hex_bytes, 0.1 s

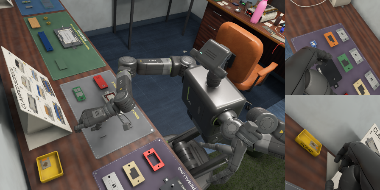R -157 786 497, -41 91 -2, -81 -38 -44, 26, tips 16 18 106, 16 75 108, 6 44 74, -10 40 66, -21 39 60. L 291 640 313, -77 63 13, -19 -43 88, 96, tips 15 12 123, 21 -106 124, 4 -106 125, -13 -107 122, -28 -104 102. Base. Camera 1746, 8 73 68, 99 -11 0

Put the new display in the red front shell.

74E70981A8BE851831B99800800800800800800800800800800800800800800800800800800800800800000800800800800800800800800800800800800800800800800800800
